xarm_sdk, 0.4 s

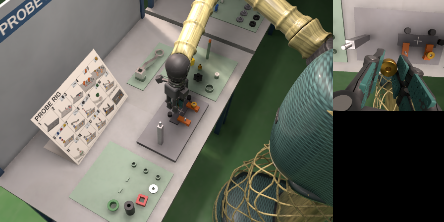R 584 8 225, 0 1 -100, -41 -91 -1, 25. Base. Camera 401 727 1281, 16 -53 -83, -95 -31 1
arm.set_servo_cartesian([584.5, 7.6, 225.0, -179.6, 0.1, -24.3])
arm.set_gripper_position(186)
base.move(0.0, 0.0, 0.0)

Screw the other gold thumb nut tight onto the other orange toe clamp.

arm.set_servo_cartesian([553.0, -44.5, 150.3, -180.2, 0.6, -6.2])
arm.set_gripper_position(97)
base.move(-0.1, 0.0, 0.0)
